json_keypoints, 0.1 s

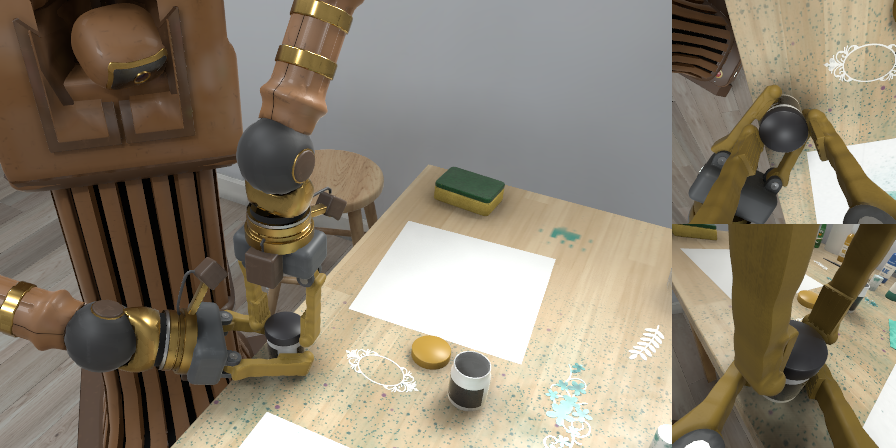R 451 163 768, 0 94 -33, 100 0 0, 35. L 451 154 811, 0 -1 -100, 63 77 0, 45. Camera 981 66 1314, -79 22 -57, 27 96 0
{"right": {"points": [451.3, 49.5, 808.4, 423.6, 162.6, 768.6, 478.2, 162.7, 768.3]}, "left": {"points": [451.1, 154.5, 931.0, 472.2, 179.1, 810.9, 430.8, 128.4, 811.1]}}

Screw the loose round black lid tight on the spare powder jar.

{"right": {"points": [452.7, 47.4, 806.0, 429.5, 160.3, 765.9, 474.7, 160.4, 765.6]}, "left": {"points": [451.0, 155.6, 927.2, 478.2, 161.7, 807.2, 424.1, 149.3, 807.2]}}
